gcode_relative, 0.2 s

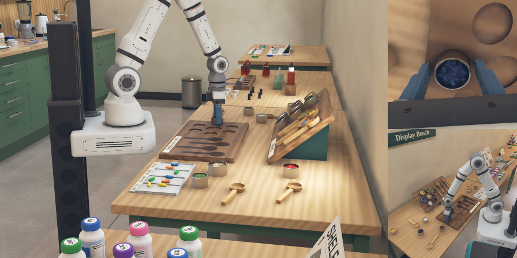R 434 99 38, 0 0 -100, -6 -100 0, 62. Base. Camera 57 -1883 541, 13 96 -26, 99 -14 -1

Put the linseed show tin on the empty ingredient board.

G91 G1 X1.8 Y8.4 Z20.8
